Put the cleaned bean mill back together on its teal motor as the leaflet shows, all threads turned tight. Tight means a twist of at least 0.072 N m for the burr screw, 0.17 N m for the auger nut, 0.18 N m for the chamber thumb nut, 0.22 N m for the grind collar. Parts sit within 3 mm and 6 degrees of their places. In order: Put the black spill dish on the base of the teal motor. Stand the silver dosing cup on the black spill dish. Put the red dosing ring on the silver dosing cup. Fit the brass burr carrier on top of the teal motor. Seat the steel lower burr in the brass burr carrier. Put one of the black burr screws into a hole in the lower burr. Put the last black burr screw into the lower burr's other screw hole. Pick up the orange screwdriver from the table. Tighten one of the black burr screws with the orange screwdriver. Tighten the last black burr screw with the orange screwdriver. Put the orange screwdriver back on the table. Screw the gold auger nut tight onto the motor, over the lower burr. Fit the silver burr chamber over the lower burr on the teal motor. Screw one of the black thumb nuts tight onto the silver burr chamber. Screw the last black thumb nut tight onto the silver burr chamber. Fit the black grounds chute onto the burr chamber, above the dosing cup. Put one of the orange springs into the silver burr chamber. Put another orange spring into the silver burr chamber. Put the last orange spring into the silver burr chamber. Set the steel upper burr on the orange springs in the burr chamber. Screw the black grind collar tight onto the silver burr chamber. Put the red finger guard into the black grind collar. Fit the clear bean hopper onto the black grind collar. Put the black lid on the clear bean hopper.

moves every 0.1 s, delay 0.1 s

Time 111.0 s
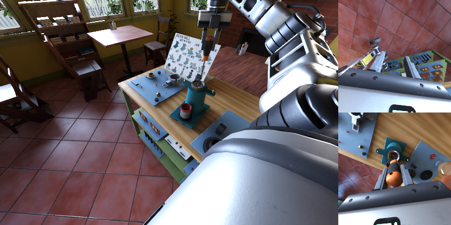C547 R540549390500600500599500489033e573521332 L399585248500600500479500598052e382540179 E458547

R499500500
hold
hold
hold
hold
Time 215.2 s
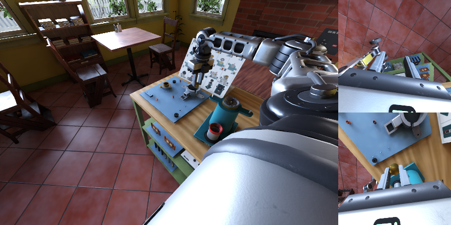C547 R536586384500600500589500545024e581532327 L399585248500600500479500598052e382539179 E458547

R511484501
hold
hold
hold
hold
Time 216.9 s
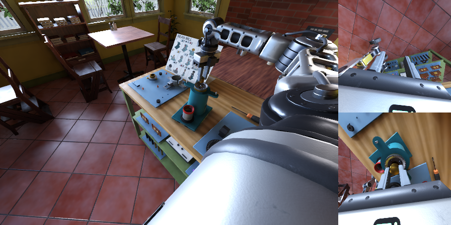C547 R539582384500600500589500545024e581531327 L399584248500600500479500598052e381539179 E458547

hold
R497504503 B500500500
R497507503
R499505501
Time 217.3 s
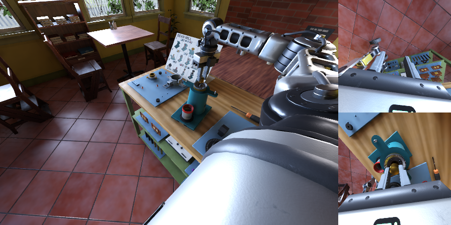C547 R538584385500600500589500545024e581531327 L399585248500600500479500598052e382539179 E458547

R499504501500503500500
R499508501500521500500
R500511500500537500500
R500508500500528500500
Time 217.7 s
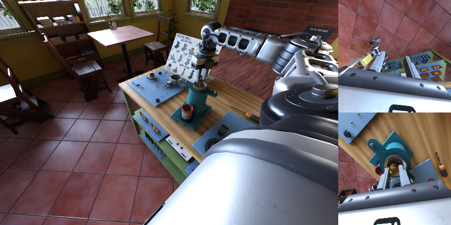C547 R538587385500600500599500517024e581532327 L399585248500600500479500598052e382539179 E458547

hold
hold
hold
R499501501501513501500
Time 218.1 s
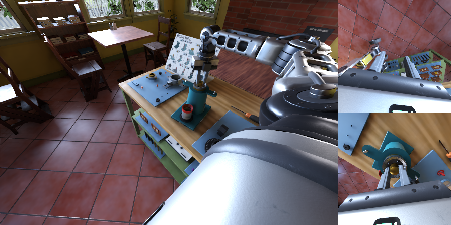C547 R538588385500600499600500506024e581532327 L399585248500600500479500598052e382539179 E458547

R499503501501525501500
R499503501501518500500
R499503501500506500500
hold
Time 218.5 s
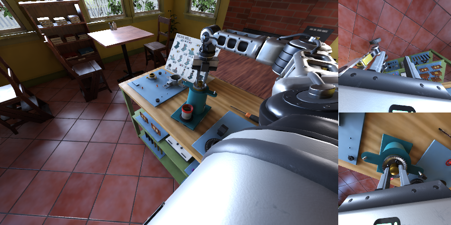C547 R538588385500600500599500484024e581532327 L399585248500600500479500598052e382539179 E458547

hold
R499503501500524500500
R498503501500548500500
R498503501500556500500
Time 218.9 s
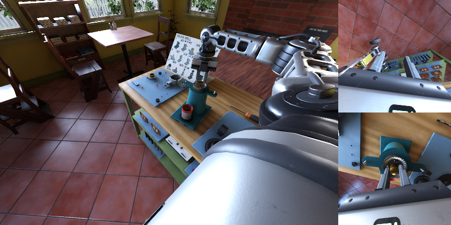C547 R538588385500600500587500451024e581532327 L399585248500600500479500598052e382539179 E458547

R499503501500557500500
R499503501500557500500
R499503501500557500500
R499503501500557500500
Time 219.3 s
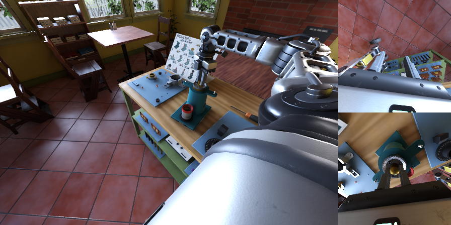C547 R538588385500600500509500400024e581533327 L399585248500600500479500598052e382539179 E458547

R499503502500557500500
R499503502500557500500
R499503502500557500500
R499503501500557500500
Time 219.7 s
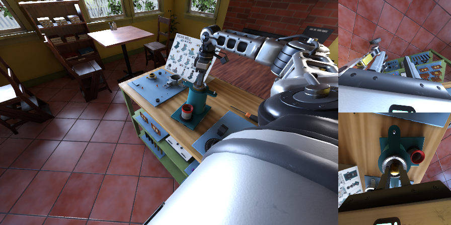C547 R538588385500600500430500429024e581533328 L399585248500600500479500598052e382539179 E458547

R499502501500558500500
R499502501500558500500e500497501
R499502501500557500500
R499502501500557500500
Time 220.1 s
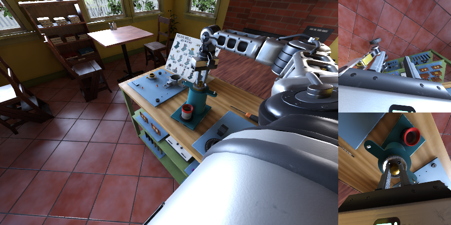C547 R538588385500600500400500507024e581532327 L399585248500600500479500598052e382539179 E458547

R499503501500557500500
R499503501500557500500
R499503501500557500500
R499503501500557500500
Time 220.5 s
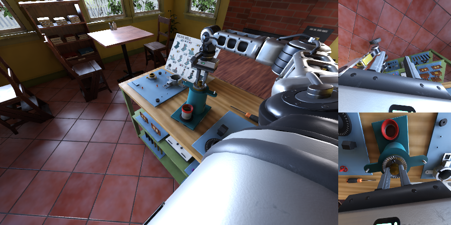C547 R538588385500600500441500581024e581533327 L399585248500600500479500598052e382539179 E458547

R499503501500557500500
R499503501500557500500
R499503501500558500500
R499503501500558500500
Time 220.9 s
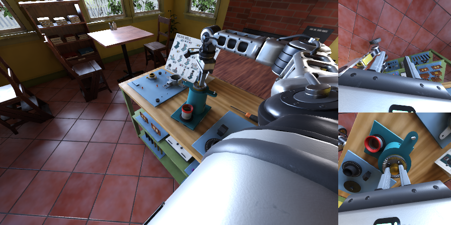C547 R538589385500600500523500597024e581533327 L399585248500600500479500598052e382539179 E458547

R499503501500553500500
R499503501500533500500
hold
hold
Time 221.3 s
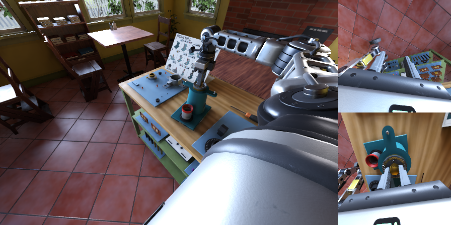C547 R538589385500600500560500580024e581533327 L399585248500600500479500598052e382539179 E458547

R499502501500500500500
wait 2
R499502501500499500510
R499501501500496500509
R499501501500477500500
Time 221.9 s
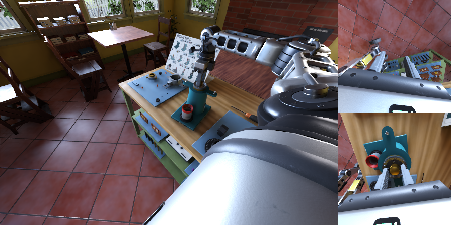C547 R538589385500600500554500584033e581533327 L399585248500600500479500598052e382539178 E458547

R500499500500456500500
R500499500500446500500
R500500501500445500500
R500500500500445500500
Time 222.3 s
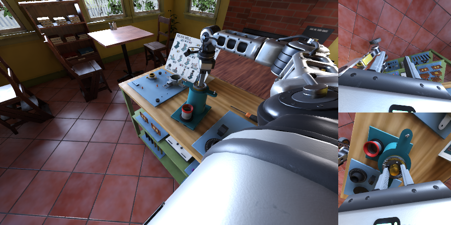C547 R538589385500600500478500598033e581533327 L399585248500600500479500598052e382539179 E458547

R500500500500445500500
R500500500500445500500e501496500
R500500500500445500500
R500499500500445500500
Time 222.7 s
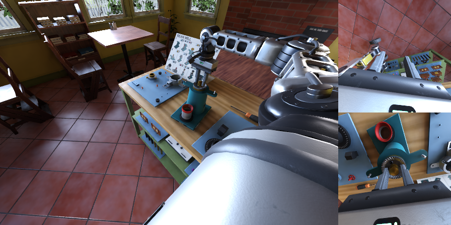C547 R538589385500600500419500558033e581532327 L399585248500600500479500598052e382539179 E458547

R500501500500445500500
R500501500500445500500
R500500500500445500500
R500500500500445500500
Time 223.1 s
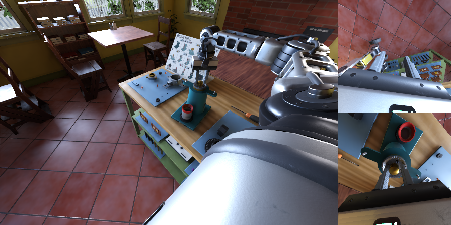C547 R538589385500600500402500479033e581533327 L399585248500600500479500598052e382539179 E458547

R500500500500445500500
R500500500500445500500
R500500500500445500500
R500500500500445500500
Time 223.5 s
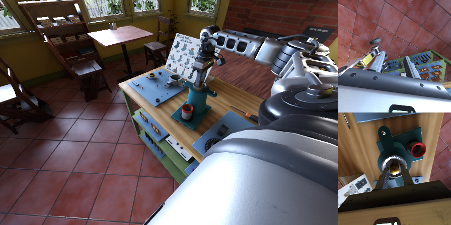C547 R538589385500600500450500414033e581533327 L399585248500600500479500598052e382539179 E458547

R500500500500445501500
R500500500500445501500
R500500500500445500500
R500500500500445500500
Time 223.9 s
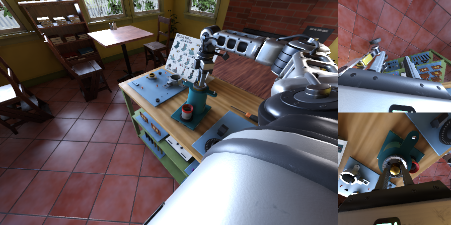C547 R538589385500600500530500405033e581533327 L399585248500600500479500598052e382539179 E458547

R500500500500445500500
R500500500500445500500
R500500499500445500500
R500500500500445500500
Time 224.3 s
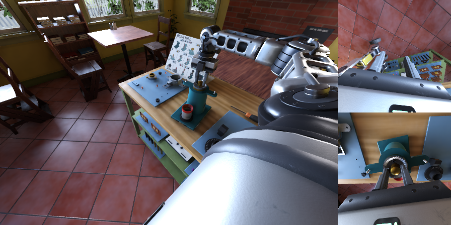C547 R538589385500600500595500468033e581533327 L399585248500600500479500598052e382539179 E458547

R500500500500445500500
R500500500500445500500e501496500
R500500500500449500480
R500500500501468500500
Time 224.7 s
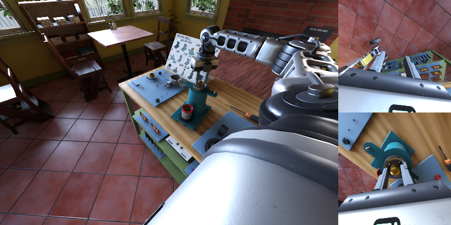C547 R538589385500600500591500542024e581532327 L399585248500600500479500598052e382539179 E458547

R500501500500488500500
hold
hold
hold
R499501500500524500500
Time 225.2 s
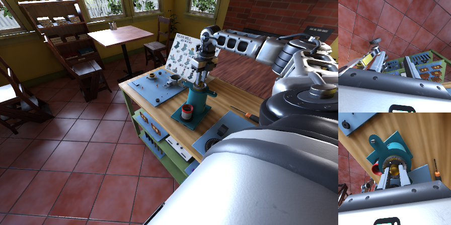C547 R538589385500600500588500547024e581532327 L399585248500600500479500598052e382539179 E458547

R499501500500547500500
R499501500500554500500
R499501500500555500500
R498501500500555500500
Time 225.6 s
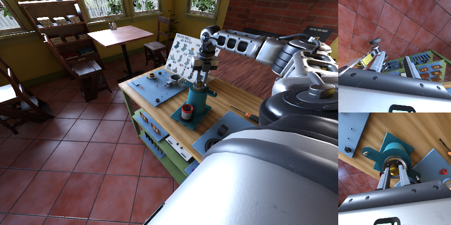C547 R538589385500600500596500473024e581532327 L399585248500600500479500598052e382539179 E458547

R498501500500555500500
R498501500500556500500
R498501500500556500500
R497501500500555500500
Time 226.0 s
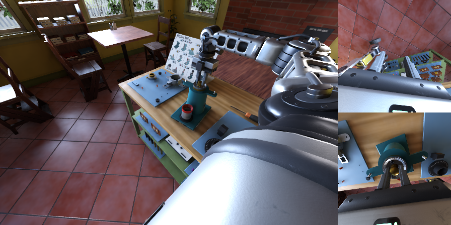C547 R538589385500600500545500410024e581533327 L399585248500600500479500598052e382539179 E458547

R497501501500555500500
R497501501500555501500
R497501501500555501500
R497501502500555501500
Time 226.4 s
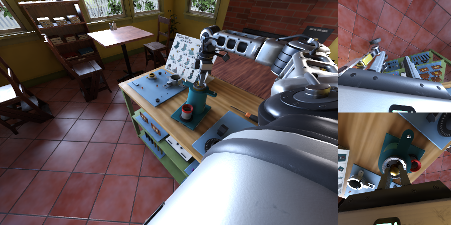C547 R539589385501600500464500407024e581533327 L399585248500600500479500598052e382539179 E458547

R497501502501556501500
R497501502501556501500
R498501503501555500500
R498501503501555500500e499497502
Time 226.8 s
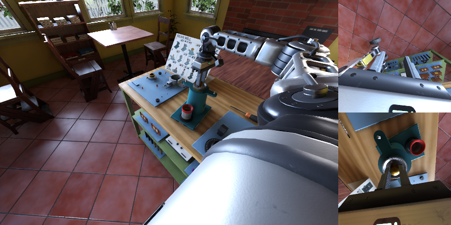C547 R538589385500600499407500464024e581533327 L399585248500600500479500598052e382539179 E458547

R498501503501556500500
R498501503501556500500
R499501503501555500500
R499501503501555500500
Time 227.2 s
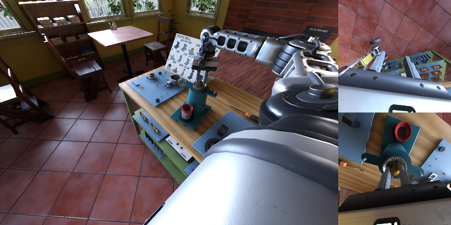C547 R538589385500600499406500535024e581532327 L399585248500600500479500598052e382539179 E458547

R500501503501556500500
R500501503501556500500
R500501502500556499500
R500501502500555499500
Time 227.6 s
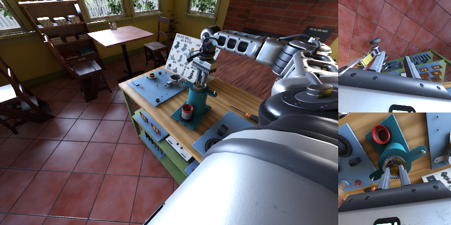C547 R538589385499600500463500593024e581533327 L399585248500600500479500598052e382539179 E458547

R500501502500555500500
R500501501500556500500
R500501501500552500500
R500501501500532500500
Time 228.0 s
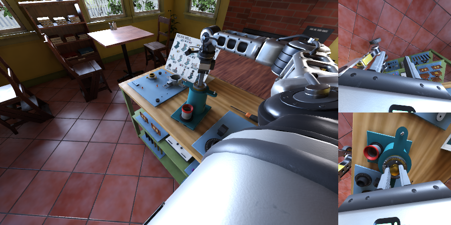C547 R538589385500600500551500586024e581533327 L399585248500600500479500598052e382539179 E458547

R500501501500511500500
R500501500500502500500
hold
hold
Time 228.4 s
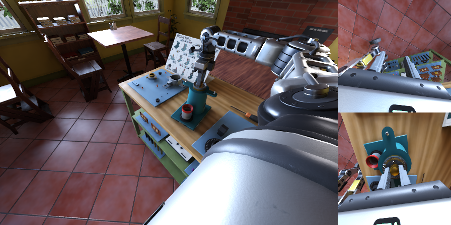C547 R538589385500600500560500580024e581533327 L399585248500600500479500598052e382539179 E458547

R500501500500500500510
R500501500500500500509
hold
hold
R500499500500496500500
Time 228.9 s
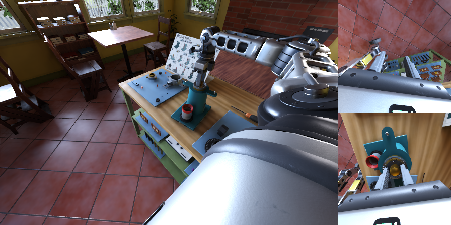C547 R538589385500600500560500580033e581533327 L399585248500600500479500598052e382539179 E458547

R500499501500475500500
R500500501500453500500
R500500500500443500500
R500500500500441500500
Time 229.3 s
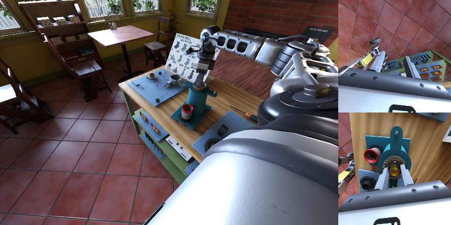C547 R538589385500600500505500600033e581533327 L399585248500600500479500598052e382539179 E458547

R500500500501440500500
R500500500501440500500
R501500500500441500500e500497501
R500500500500441500500
